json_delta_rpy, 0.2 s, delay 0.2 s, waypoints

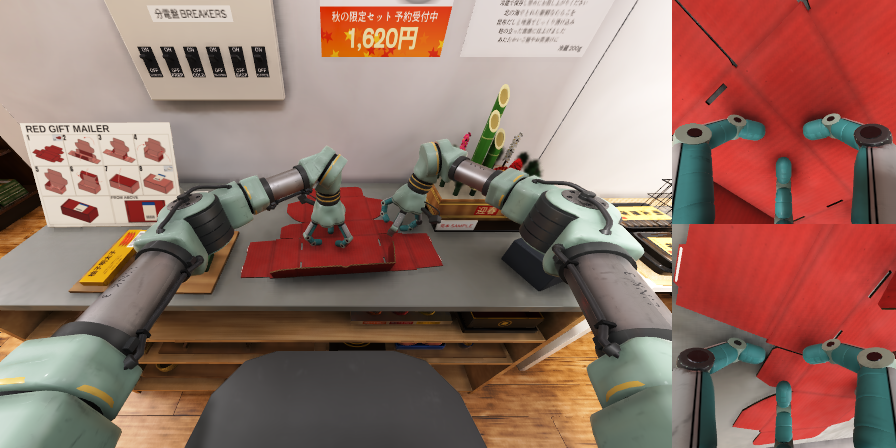R 627 -172 10, -2 29 -96, -6 95 29, 45, tips 0 -31 133, 27 15 133, -27 15 133. L 584 18 2, 1 0 -100, 100 -9 1, 45, tips 0 31 133, 26 -15 132, -26 -15 132. Base. Head 0 42. Camera 107 -1 498, 74 0 -67, 0 -100 0

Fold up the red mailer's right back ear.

{"right": {"position": {"x": 2.4, "y": -0.1, "z": -1.8}, "rotation": {"roll": -4.5, "pitch": -0.4, "yaw": 0.0}, "thumb": {"thumb_x": 0.0, "thumb_y": -0.2, "thumb_z": 0.1}, "index": {"index_x": 0.1, "index_y": -0.2, "index_z": 0.4}, "middle": {"middle_x": -0.3, "middle_y": 0.0, "middle_z": 0.4}}, "left": {"position": {"x": -1.2, "y": -0.2, "z": -13.8}, "rotation": {"roll": 0.0, "pitch": 0.5, "yaw": -0.3}, "grip": 0.34, "thumb": {"thumb_x": 0.0, "thumb_y": 0.3, "thumb_z": 0.6}, "index": {"index_x": -1.6, "index_y": 2.4, "index_z": 3.2}, "middle": {"middle_x": -4.0, "middle_y": -5.0, "middle_z": 3.0}}, "base": {"forward": -0.2, "left": -0.2, "turn_left": 0.0}}
